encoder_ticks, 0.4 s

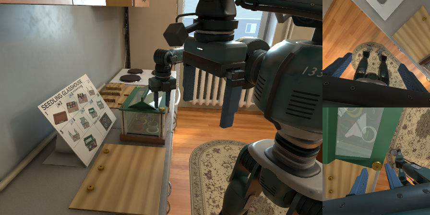R joints 104 105 -103 129 -92 93 118, 273 -427 207, 0 0 -100, -100 6 0, 40. L joints 126 21 -96 90 -57 97 -111, 413 53 430, 0 0 -100, 0 -100 0, 110. Torso joints 496. Base. Camera 645 347 596, -39 -82 -42, -91 42 2
3229,3241,878,3518,996,3103,3390,40,3478,2293,950,3076,1402,3148,786,110,496,0,0,2048

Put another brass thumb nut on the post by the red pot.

3205,3047,891,3417,1026,3069,3162,40,3478,2293,950,3076,1402,3148,786,110,496,0,0,2048
